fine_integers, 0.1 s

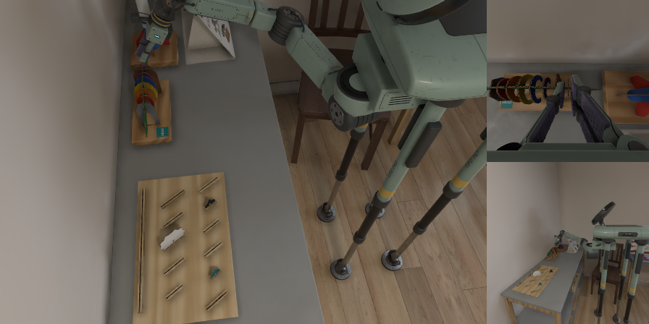R 828 -346 182, 54 1 -84, 2 -100 0, 10. Base. Camera 596 688 1065, -4 -55 -84, -99 11 -2
82831,-34602,18187,-30064,-280,-8821,997,0,0,0

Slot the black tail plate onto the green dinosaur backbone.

82381,-33797,20587,-30063,-281,-8828,2402,-12,-2,0
